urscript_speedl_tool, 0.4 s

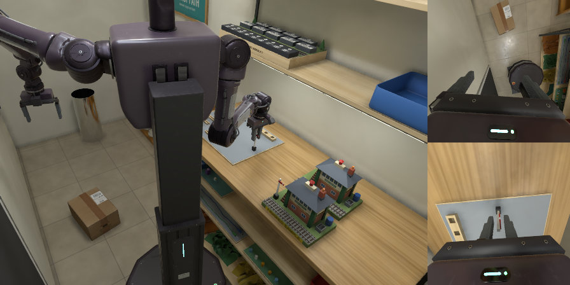R 256 850 1218, -1 100 0, -82 -1 -57, 22. L -688 699 1085, 0 100 0, 95 0 31, 110. Base. Camera 941, 3 59 81, 100 -5 0

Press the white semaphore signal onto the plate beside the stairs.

speedl(in_tool([0.001, 0.001, 0.010, 0.00, 0.00, 0.00]), a=5) # right
rq_move(254) # right
speedl(in_tool([0.000, 0.000, 0.000, 0.00, 0.00, 0.00]), a=5) # left
rq_move(0) # left
set_base([0.000, 0.000, 0.000])
